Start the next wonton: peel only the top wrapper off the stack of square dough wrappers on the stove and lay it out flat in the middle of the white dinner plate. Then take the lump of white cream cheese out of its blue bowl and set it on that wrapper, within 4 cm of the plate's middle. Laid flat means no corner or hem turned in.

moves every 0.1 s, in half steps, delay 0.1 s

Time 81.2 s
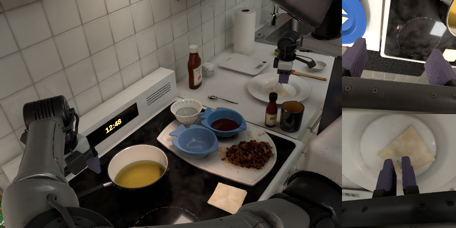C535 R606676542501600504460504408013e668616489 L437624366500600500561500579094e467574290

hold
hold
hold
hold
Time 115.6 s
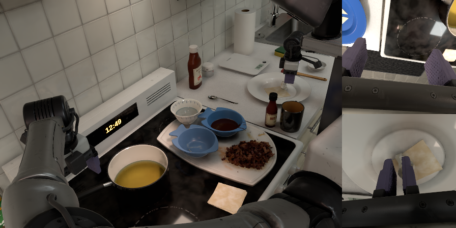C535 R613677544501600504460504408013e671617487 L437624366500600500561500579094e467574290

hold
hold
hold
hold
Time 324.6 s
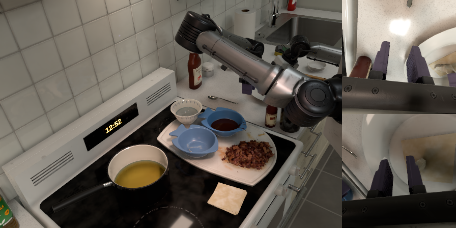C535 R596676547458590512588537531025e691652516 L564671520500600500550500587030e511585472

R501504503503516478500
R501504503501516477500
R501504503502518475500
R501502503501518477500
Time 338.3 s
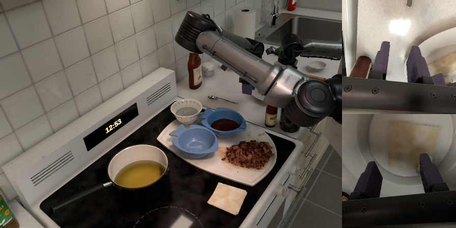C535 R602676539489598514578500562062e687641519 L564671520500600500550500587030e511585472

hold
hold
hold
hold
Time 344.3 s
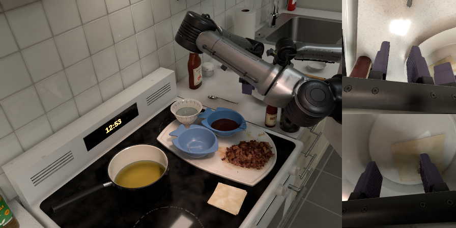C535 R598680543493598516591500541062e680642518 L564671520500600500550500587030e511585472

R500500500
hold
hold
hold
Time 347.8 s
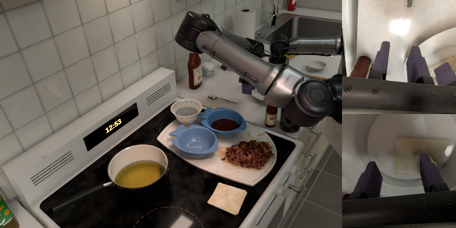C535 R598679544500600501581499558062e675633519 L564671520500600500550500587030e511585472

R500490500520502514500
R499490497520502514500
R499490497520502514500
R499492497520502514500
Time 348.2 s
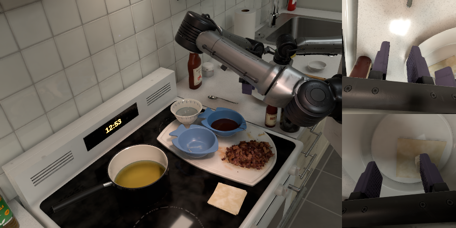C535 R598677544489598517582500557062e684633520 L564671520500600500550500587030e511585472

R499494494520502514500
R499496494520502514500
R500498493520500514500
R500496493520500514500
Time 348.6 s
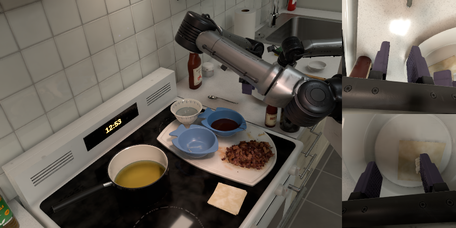C535 R598676542480593531583499556062e689633521 L564671520500600500550500587030e511585472

R502496494520500514500
R501496496520502514500
R499498494520502514500
R500498493520500514500
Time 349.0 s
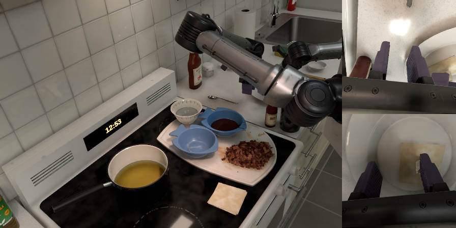C535 R598675541471585544583499555062e693635521 L564671520500600500550500587030e511585472

R500498493521500515500
R502498494521502515500
R502498494520502514500
R501496496520500514500
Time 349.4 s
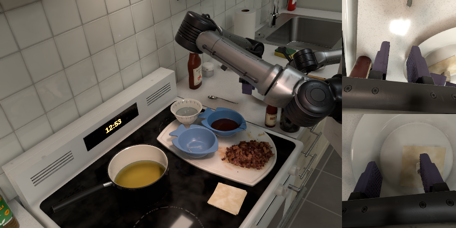C535 R598675540464575555584500555062e696638521 L564671520500600500550500587030e511585472

R501498496520500514500
R502498494521500512500
R502498494521502512500
R501498496520502514500
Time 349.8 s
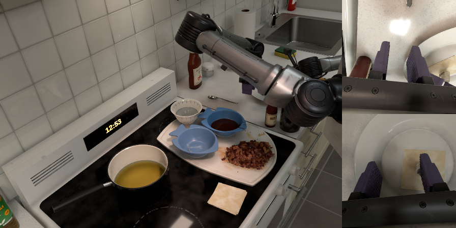C535 R598674539458562567584499554062e699642519 L564671520500600500550500587030e511584472

R501498496518500512500e507498500
R497496493515500510500e489428517
R499498497512500508500e474378524
R503498502e478408514
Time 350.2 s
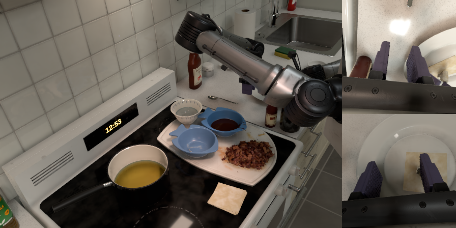C535 R598673538453550573584500554062e697631522 L564671520500600500550500587030e511585472

hold
hold
hold
hold
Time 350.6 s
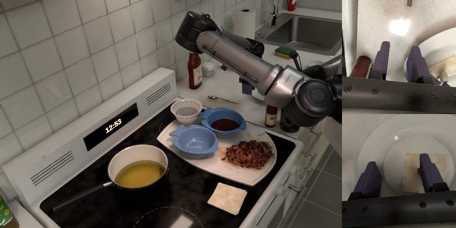C535 R599674538453550573584500554062e696627522 L564671520500600500550500587030e511584472

hold
hold
hold
hold
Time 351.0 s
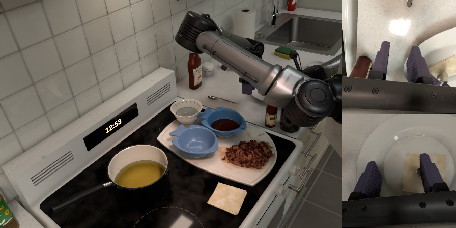C535 R599674538453550573584500554062e696627522 L564671520500600500550500587030e511584472

hold
R499502504492500494500
R496502509482500488500
R495502514479500485500
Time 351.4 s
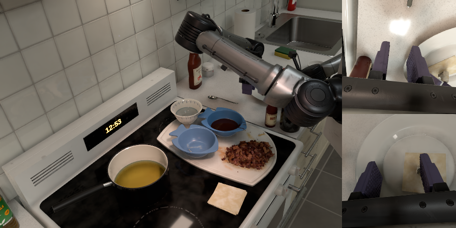C535 R599674539456556570584500554062e696625522 L564671520500600500550500587030e511584472

R497502512479500485500
R499504509477500484500
R499502509476500486500e487470501
R498502511477500487500
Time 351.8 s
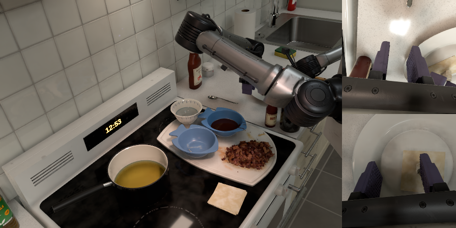C535 R598675541462571560584500554062e693620522 L564671520500600500550500587030e511585472

R498502511477500487500
R497504508477500484500
R495506507477500484500
R495506507479500485500
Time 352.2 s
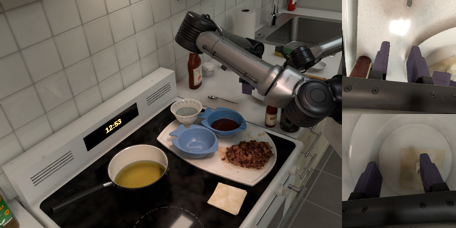C535 R597676543470583547584500554062e690616522 L564671520500600500550500587030e511585472

R498506506477500487500
R499506504476500486500
R498506506477500484500
R497506505479500485500
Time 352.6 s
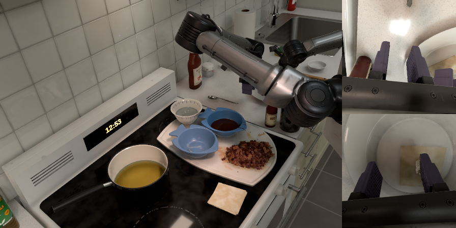C535 R597677544479592532584500554062e686616522 L564671520500600500550500587030e511585472

R496508502479500485500
R499508502477500484500
R500508500477500484500
R502508501477500487500
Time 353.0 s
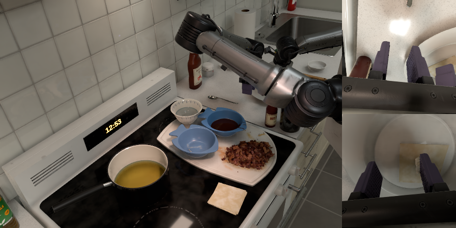C535 R596678544490598517584500554062e680618521 L564671520500600500550500587030e511585472

R500508500477500487500
R499506502480500486500
R497506501482500488500
R500504500488500492500
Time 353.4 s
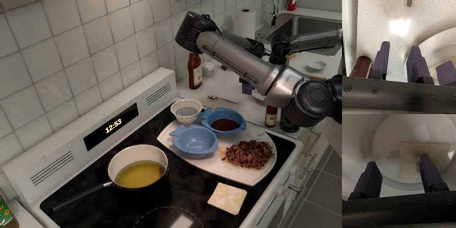C535 R596680545499600502584500554062e674620520 L564671520500600500550500587030e511585472

hold
hold
hold
R500500500492502494500
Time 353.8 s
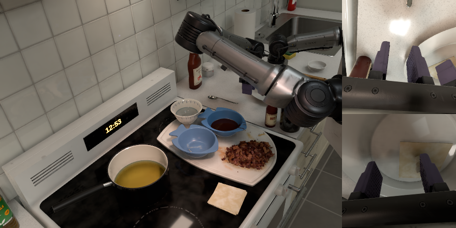C535 R596680544500600500584500554062e673621520 L564671520500600500550500587030e511585472

R500502500482502488500
R500504500477500484500
R500506500477500484500
R501506498477500484500
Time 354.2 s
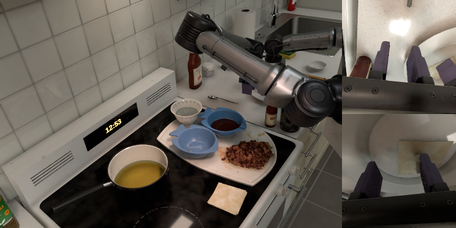C535 R597680545508599488584500554062e668622518 L564671520500600500550500587030e511585472

R499504497476500486500
R500502500476500486500
R500504500477500484500
R501504498480498486500
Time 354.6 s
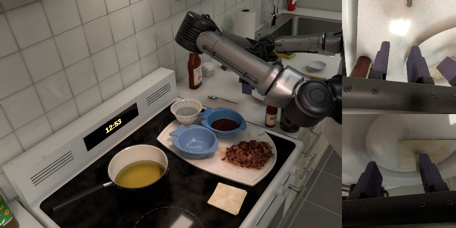C535 R597681545520593469585500553062e653627511 L564671520500600500550500587030e511585472

R499500497485498490500e441524459
R502500497492500494500
hold
hold
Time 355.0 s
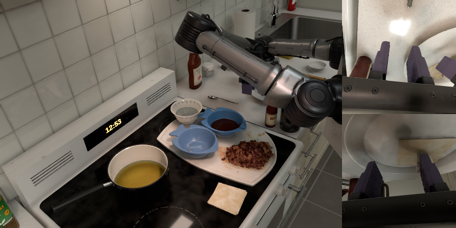C535 R597682544524589462584500554062e646630507 L564671520500600500550500587030e511585472

hold
hold
hold
hold
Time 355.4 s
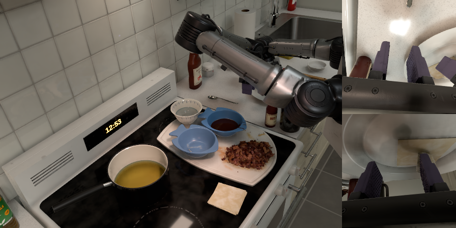C535 R597682544524589462584500554062e646630507 L564671520500600500550500587030e511585472

hold
hold
R500500500498500499500
hold
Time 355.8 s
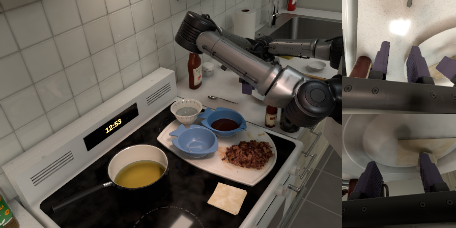C535 R597681544524589462584500554062e645630506 L564671520500600500550500587030e511585472

hold
hold
hold
hold
R509492487e548508528
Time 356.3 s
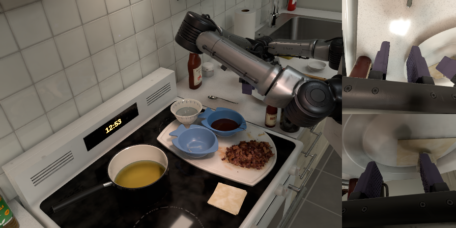C535 R597682544524589462584500554062e644630506 L564671520500600500550500587030e511585472

R518482474e585504546
R527476468e585494549
R525478464e570484536
R522478461e561482527
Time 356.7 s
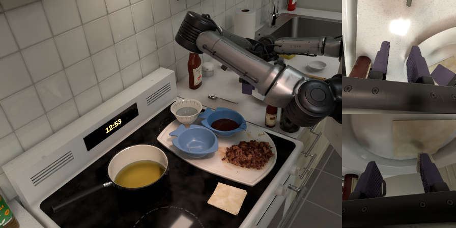C535 R601678538524589462584500554062e660629514 L564671520500600500550500587030e511585472

R522478461e553476522
R524478465e548472518
R524478465e545466516
R517486475e529474510
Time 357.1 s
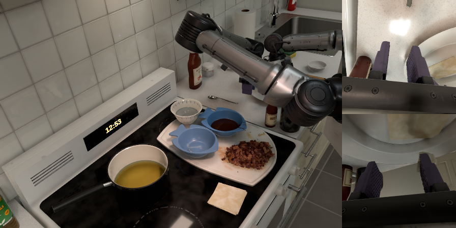C535 R606673530524589462584500554062e670624519 L564671520500600500550500587030e511585472

hold
hold
R498500499500500500500
hold
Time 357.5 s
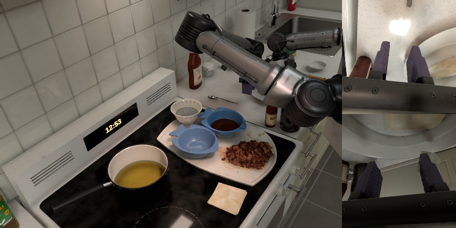C535 R607673529524589462584500554062e672622519 L564671520500600500550500587030e511585472

hold
hold
hold
hold
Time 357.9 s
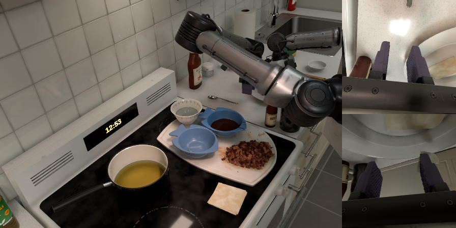C535 R607673529524589462584500554062e672622519 L564671520500600500550500587030e511585472

hold
hold
hold
hold
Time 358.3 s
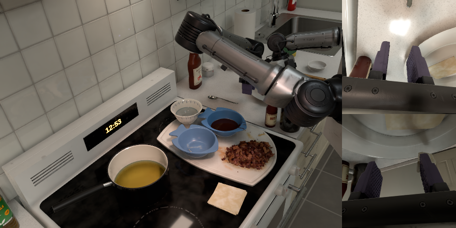C535 R607673529524589462584500554062e672622519 L564671520500600500550500587030e511585472

R497502505500510500500
R492502512502518501500
R490504515502524501500
R489504517502526501500
